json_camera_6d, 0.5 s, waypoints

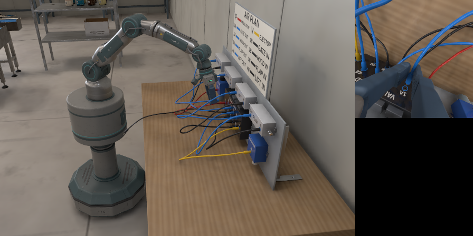R 176 -80 1605, 25 91 34, -13 -31 94, 10. Base. Camera 1663, -1 -87 -50
{"arm": {"position": [0.176, -0.080, 1.605], "rotation": [-0.960, 0.277, -0.041, -0.130, -0.312, 0.941], "gripper": 0.010}, "base": [0.000, 0.000, 0.000]}

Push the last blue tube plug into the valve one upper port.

{"arm": {"position": [0.189, -0.068, 1.610], "rotation": [-0.960, 0.280, -0.034, -0.125, -0.312, 0.942], "gripper": 0.000}, "base": [0.000, 0.000, 0.000]}
